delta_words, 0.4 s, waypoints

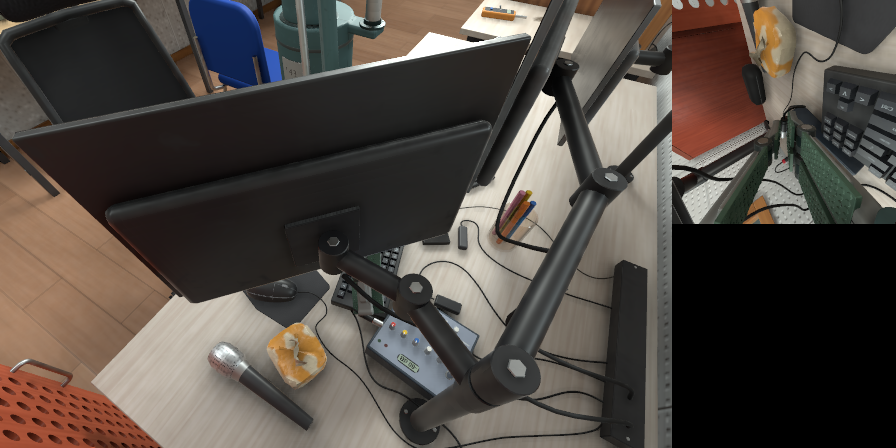R 60 583 251, 8 45 -89, 34 82 45, 10. Camera 1424, 0 80 60, 100 0 0

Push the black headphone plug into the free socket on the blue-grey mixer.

R right 47 up 10 away 2 tipnear 10 ccw 14 tipleft 33 close 10
